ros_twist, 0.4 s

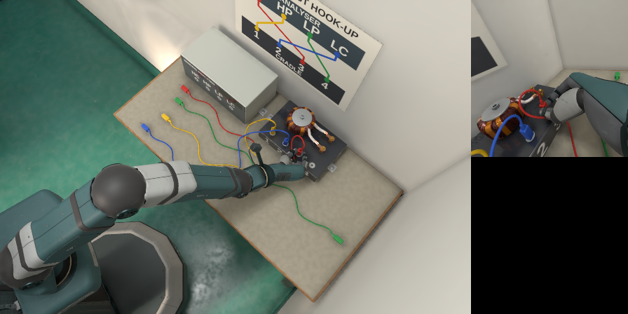R 783 -87 64, 72 45 -53, 53 -85 1, 0, tips 16 36 124, 16 57 125, 6 45 63. Camera 427 -318 1087, 18 30 -94, 84 -54 -2

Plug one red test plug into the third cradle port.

twist: {linear: {x: -0.002, y: 0.002, z: -0.020}, angular: {x: 0.01, y: 0.00, z: 0.00}}
gripper: {position: 0.000}
thumb: {thumb_x: 0.000, thumb_y: 0.000, thumb_z: 0.000}
index: {index_x: 0.000, index_y: 0.000, index_z: 0.000}
middle: {middle_x: 0.000, middle_y: 0.000, middle_z: 0.000}
